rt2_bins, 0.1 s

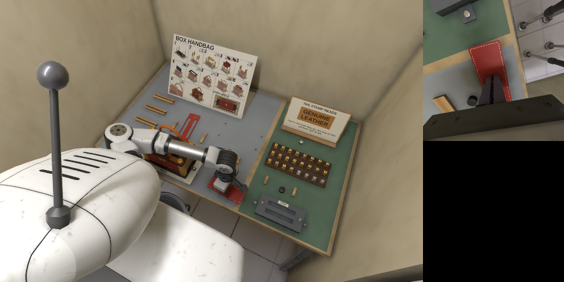R 529 -36 25, 0 0 -100, -99 11 0, 4. Base. Camera 155 -202 1007, 47 27 -84, 44 -89 -4

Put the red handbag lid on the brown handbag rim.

0 128 128 132 128 128 128 255 128 128 128
